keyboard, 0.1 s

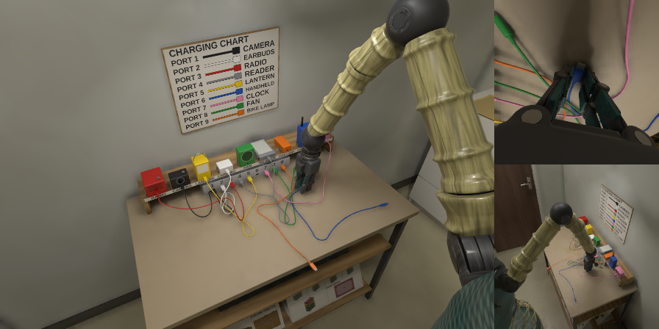R 182 829 834, -9 99 -6, 54 0 -84, 21. Base. Camera 852, -4 64 76, 100 5 0

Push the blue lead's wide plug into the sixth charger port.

> a2 l1
